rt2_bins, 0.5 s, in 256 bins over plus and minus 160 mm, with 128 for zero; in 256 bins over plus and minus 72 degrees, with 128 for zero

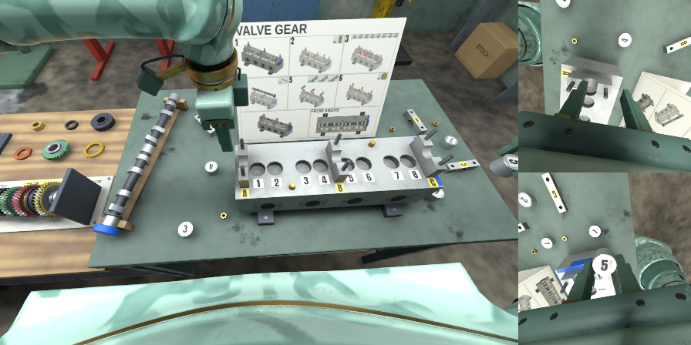R 310 -456 217, -1 -1 -100, -100 0 1, 34. L 407 40 210, 0 -1 -100, 100 0 0, 51. Base. Head -3 61. Camera 146 -4 519, 49 -3 -87, -6 -100 0

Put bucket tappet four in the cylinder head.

0 156 216 139 128 128 128 254 155 175 58 129 128 128 138 128 128 128 128 128
